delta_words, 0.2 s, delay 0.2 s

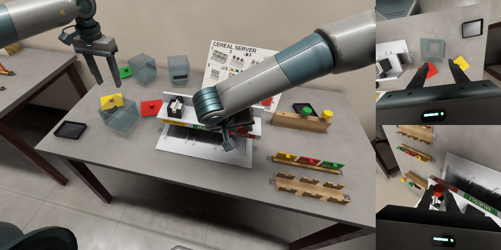R 190 474 405, 54 75 38, -84 50 21, 34. L -298 407 577, 0 100 0, -97 0 23, 66. Base. Camera 640, 0 75 66, 100 0 0

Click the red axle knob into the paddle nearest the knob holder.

R right 0 tipaway 0 open 18 L right 0
